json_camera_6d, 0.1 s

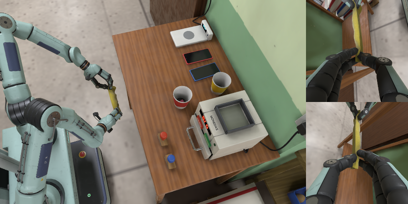R -218 64 1411, 27 -40 88, 76 -47 -44, 0, tips 0 -10 177, 15 8 178, -15 8 178. L -273 -99 1493, 65 60 47, -76 47 44, 0, tips 0 11 177, 15 -5 179, -15 -6 178. Camera 1878, 1 -45 -89
{"right": {"position": [-0.218, 0.064, 1.411], "rotation": [-0.593, -0.786, -0.174, 0.759, -0.475, -0.445], "gripper": 0.000, "thumb": [0.000, -0.010, 0.177], "index": [0.015, 0.008, 0.178], "middle": [-0.015, 0.008, 0.178]}, "left": {"position": [-0.273, -0.099, 1.493], "rotation": [-0.042, 0.645, -0.763, -0.760, 0.474, 0.444], "gripper": 0.000, "thumb": [0.000, 0.011, 0.177], "index": [0.015, -0.005, 0.179], "middle": [-0.015, -0.006, 0.178]}}

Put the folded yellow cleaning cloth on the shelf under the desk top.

{"right": {"position": [-0.209, 0.098, 1.429], "rotation": [-0.594, -0.786, -0.173, 0.758, -0.475, -0.448], "gripper": 0.000, "thumb": [0.000, 0.015, 0.164], "index": [0.015, -0.010, 0.169], "middle": [-0.015, -0.010, 0.169]}, "left": {"position": [-0.265, -0.067, 1.512], "rotation": [-0.046, 0.648, -0.761, -0.756, 0.475, 0.450], "gripper": 0.000, "thumb": [0.000, -0.012, 0.165], "index": [0.015, 0.015, 0.169], "middle": [-0.015, 0.009, 0.170]}}
